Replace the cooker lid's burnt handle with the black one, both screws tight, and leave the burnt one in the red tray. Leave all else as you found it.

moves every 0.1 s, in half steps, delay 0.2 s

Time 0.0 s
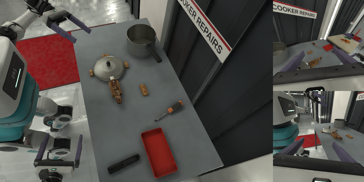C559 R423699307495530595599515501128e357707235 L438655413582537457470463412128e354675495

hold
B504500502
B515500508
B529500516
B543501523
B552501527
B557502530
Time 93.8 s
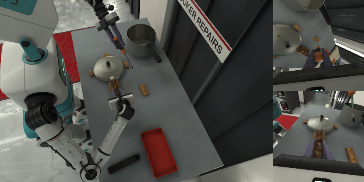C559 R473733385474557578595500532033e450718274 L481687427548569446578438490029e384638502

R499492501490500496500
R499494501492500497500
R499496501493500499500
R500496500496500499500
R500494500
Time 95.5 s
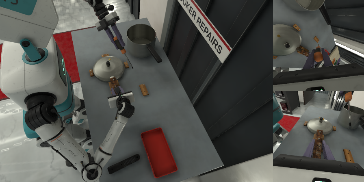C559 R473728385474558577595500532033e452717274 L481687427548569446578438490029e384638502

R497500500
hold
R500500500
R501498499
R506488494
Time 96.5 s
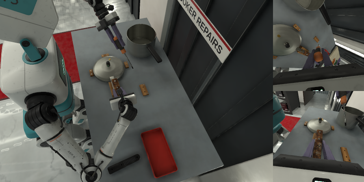C559 R477724379474557578595500532033e453714272 L481687427548569446578438490029e384638502

R569496403500502500500
R569498403501502501500e497480480
R568502401500504503500e501482487
R568504401
R567506400500504500500
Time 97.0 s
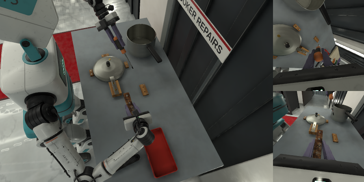C559 R496723353475555579595501530033e451707263 L481687427548569446578438490029e384638502

R565508398500506500500
R562510398497508500500
R561512397497510500500
R562508395497512497500
R561504400497514497500
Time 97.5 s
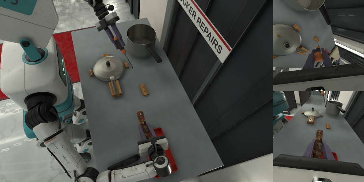C559 R513724325479555581597502524033e454701261 L481687427548569447578438490029e384638502

R554502412496514499500
R545502429496512499500
R531510455496510499500
R517518477
R507514493
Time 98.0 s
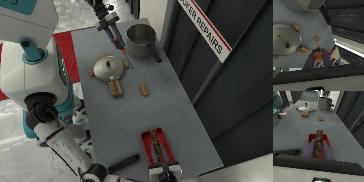C559 R528725301489556582599500513033e462693263 L481687427548569447578438490029e384638502

hold
hold
hold
hold
hold
R501522496500504500500
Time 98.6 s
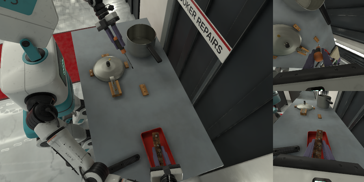C559 R529727299490557582599500511033e463692264 L481687427548569447578438490029e384638502

R503542494500508500500
R500548497
R500544500
R500532500499500499500 L500500500
R500520500499500499520
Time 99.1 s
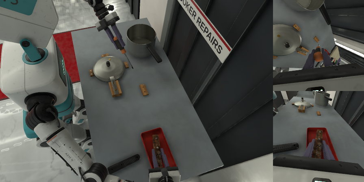C559 R529736299493557582600500508033e462694264 L481687427548569447578438490029e384638502

R500508500
hold
hold
hold
hold
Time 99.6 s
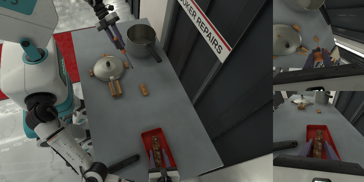C559 R529740299494557582600500508053e462696265 L481687427548569446578438490029e384638502

R500490500
R500480500
R500470500
R500462500
R497460500500496500500
R494460500499490499500
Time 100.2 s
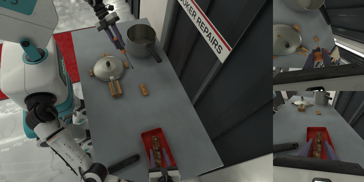C559 R529735299494558582600500508053e461695264 L481687427548569446578438490029e384638502

R489460503497478494500
R482464504494466492503
R483472503494464492500e534456520
R487478501494468492504e528446511
R489482497496474493500e520446506 L500498500499502499500
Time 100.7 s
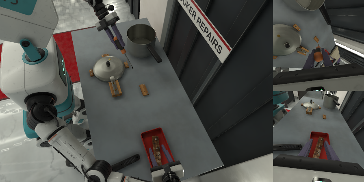C559 R526724299481561577596496527053e466689266 L481687427548569447578438490029e384638502

R489486497494476494500e521446507
R490488496494476494500e523450514 L500500500500500500500
R492490494496478496500e521454521
R492492494496480496503e520460520
R492494494494478494500e517460520
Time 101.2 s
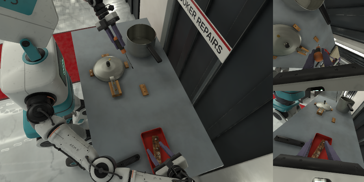C559 R524720299468565569587492549057e472674269 L481687427548569446577438490029e384639502

R490494493493474493500e517458525 Le501500499
R489494491490468490500e516458527
R486500489487460487504e511464520
R484510490483452483500e497466503
R483522491480448477500e487464482
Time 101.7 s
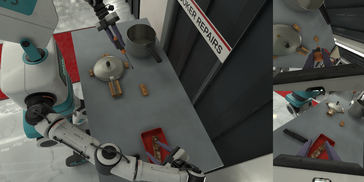C559 R521717297457573553569489571064e477663276 L481687427548569446577438489029e384638502

R486536494480450475500e477466472
R482542496480450475503
R473534496480446480500
R462516493486444489500
R449494489490444501500
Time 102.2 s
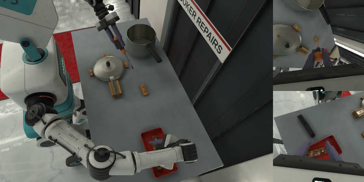C559 R516725295457589516525494597067e473654271 L481687427548569446577438489029e384638502

R441478480491444511500
R435468472494444517500e487480490
R436470470496450521500
R446486474497464520500
R460508480499478513500
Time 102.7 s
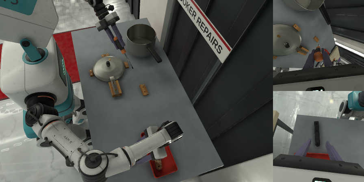C559 R501721290452586484471502596067e469649267 L481687427548569446577438489029e384638502

R472530486499490507500
R483534494
R494520497500500500500
hold
R500500500
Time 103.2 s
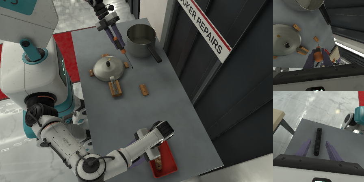C559 R493726286448582476457500590067e467651264 L481687427548569446577438489029e384638502

hold
R497508500
R490528496500502500500
R484546490500502500494
R480556489501502501500e492526486
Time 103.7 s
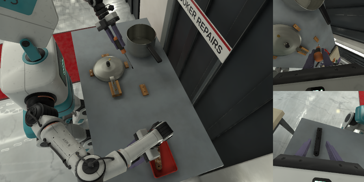C559 R493727286448582476458500591067e467651263 L481687427548569446577438489029e384638502

R482552490500502500486e493528487
R484540493
R490526496500500500500
R496512499
hold
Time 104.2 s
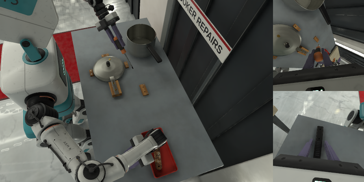C559 R488740284448582477459500591053e465657261 L481687427548569446577438489029e384639502

R500500500500500500460
R500500500500500500460
R500500500500500500468
hold
hold
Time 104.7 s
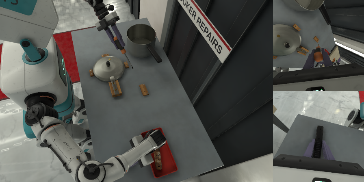C559 R488741283448582477459500591032e465658260 L481687427548569446577438489029e384638502

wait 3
R500492500
R499484501
R497474506500504500500
R496468518499510501500
R487468552497526503500
R477472588496542504500
R473476615496554504500e518488521
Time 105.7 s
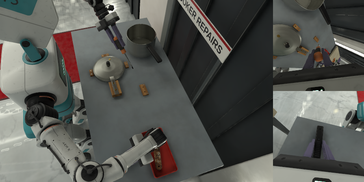C559 R487736285447582478462500593032e464657260 L481687427548569446577438489029e384639502

R476478629496562504500
R480476636497566506500
R483476639500566506500
R488472639504564507500e504492507
R494470639508564506500e501488504
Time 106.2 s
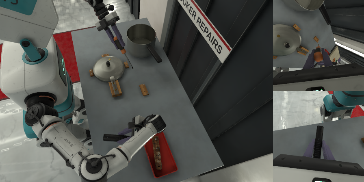C559 R481729316439579504512504599032e469655265 L481687427548569446577438489029e384638502

R501476640507564501500e501490504
R507486640504562499500e507488513
R512498637499560496500
R518506634497558494500
R520508624496554493500
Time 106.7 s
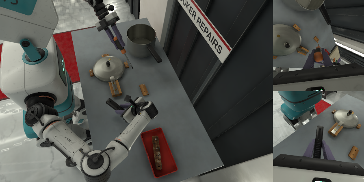C559 R480723354450577540565502576032e470652268 L481687427548569446577438489029e384638502

R520510610496550493500e524460558
R515510586496540493500
R510506558497528494500
R507502530
R504500507501504499500
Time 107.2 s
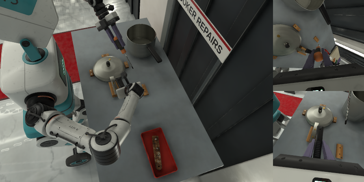C559 R484725385477581553593501538032e477643283 L481687427548569446577438489029e384638502

R503500500
hold
hold
hold
hold
R503500500
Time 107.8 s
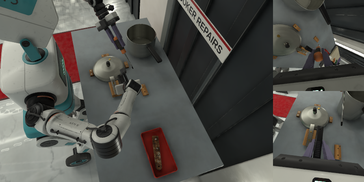C559 R485726389482582555595500532032e478641285 L481687427548569446577438489029e384638502

hold
hold
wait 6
R476502493
R452504486500502500500
R446506483e487498476
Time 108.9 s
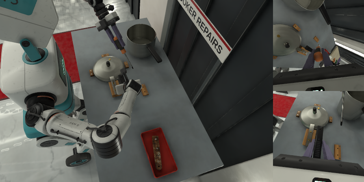C559 R485726389482582555595500532032e478642285 L481687427548569446577438489029e384638502

R453512484e493512476
R470518490e500518486
R487522496e504518496
R496520499e506518500
R500514500e504518499
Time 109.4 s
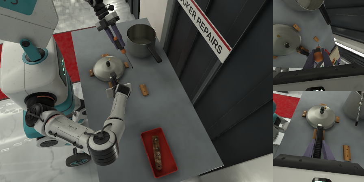C559 R473729385482582555595500531032e476642280 L481687427548569446577438489029e384638502

R500510500499502499500e504518499
R500510500e503516494
R500506500e501508499
hold
hold
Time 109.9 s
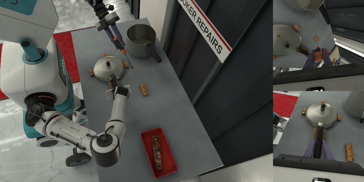C559 R473733385483582554595500530032e477647280 L481687427548569446577438489029e384638502

hold
R500502500
R500504500500500500520
R500504500
hold
hold
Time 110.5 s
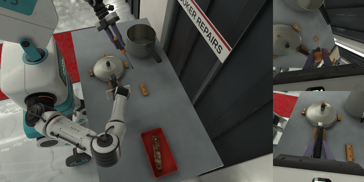C559 R473733385483582555595500530032e477647280 L481687427548569446577438489029e384638502

hold
hold
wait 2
R500492500
R500482500
R500472500
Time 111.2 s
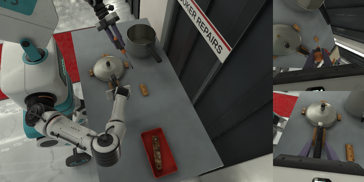C559 R473734385483582554595500530052e477647280 L481687427548569446577438489029e384639502

R500468500
R503468494
R509468486
R526468460500498500500
R544470436499496501497
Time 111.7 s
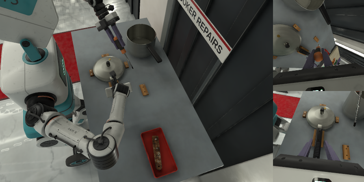C559 R474726384483582554595500530052e475645278 L481687427548569446577438489029e384639502

R555470419e462516442
R560470410497498503500e460514446
R564474405497496503496e465514456
R568480404496496501500
R569490403494496500500
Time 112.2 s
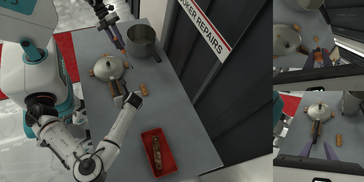C559 R487717364481582554595501532048e466649264 L481687427548569446577438489029e384638502

R568500401494494500500
R568516401493494499500
R568526404492492497497e508504506
R568528404490490496500e511496511
R568524401490488493500
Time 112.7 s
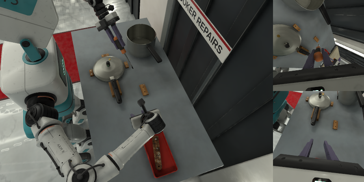C559 R505717337478584549593503537045e461653258 L481687427548569446577438489029e384639502

R567520400489484491500
R564518403489484491500
R554516418490486493500
R543516435492488494500
R528522458494492494500
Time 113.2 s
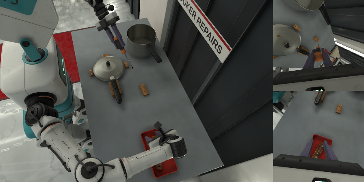C559 R523722311477589540587501549045e466654262 L481687427548569446577438489029e384638502

R514526480496496496500
R506522492
R501516499
R501508501
hold
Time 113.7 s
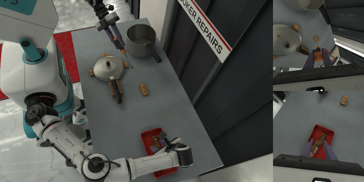C559 R528728303478591536585500553045e469656266 L481687427548569446577438489029e384638502

R500500500
hold
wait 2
R503518500500500500495
R506534500e511506511
R504536501
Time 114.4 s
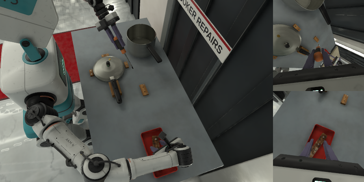C559 R528729303478591536585500553045e470657266 L481687427548569446577438489029e384638502

R501526501
R500518500500498500495
R500512500
R500508500500500500495
hold
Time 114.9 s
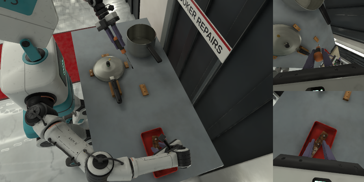C559 R528736303477591535584500554035e471659268 L481687427548569446577438489029e384639502

R500502500500500500495
hold
R501502499500500500495
hold
R500502500500500500495
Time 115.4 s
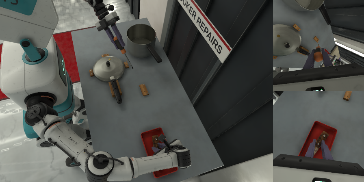C559 R529737303477591536584500554020e472659268 L481687427548569446577438489029e384638502

hold
R500502500500500500495
hold
R500502500500500500497
hold
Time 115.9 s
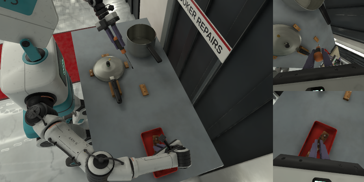C559 R529737303477591536584500554010e472659268 L481687427548569446577438489029e384639502

hold
hold
R500502500500500500497
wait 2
R500498500
R500492500
R500484500
R500480500
R500478500
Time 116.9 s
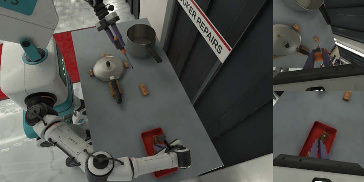C559 R529736303477591536584500554008e471659268 L481687427548569446577438489029e384639502

R500478500
R500478500
R499476501
R494474508
R486472523
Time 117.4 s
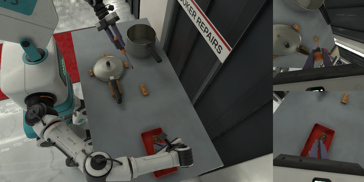C559 R529730303477591536584500554008e471657267 L481687427548569446577438489029e384639502

R469468551500502500500
R453466578
R443466593e483480486
R439466600503502500500e486474491
R436468603
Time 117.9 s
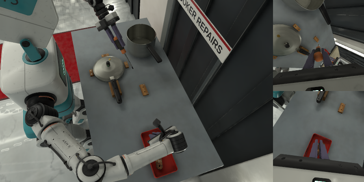C559 R521721316478591536585500553008e467653263 L481687427548569446577438489029e384639502

R435470605
R436472606
R436474606501498501500
R433484603e520472534
R431496603e523472542
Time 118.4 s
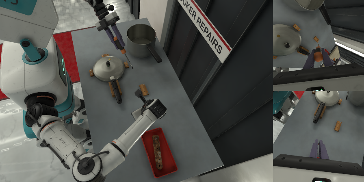C559 R505714342479591536585499552008e466648264 L481687427548569446577438489029e384638502

R429514602501498501500e525478545
R429530596
R433540586
R440542573
R455534556500500500500
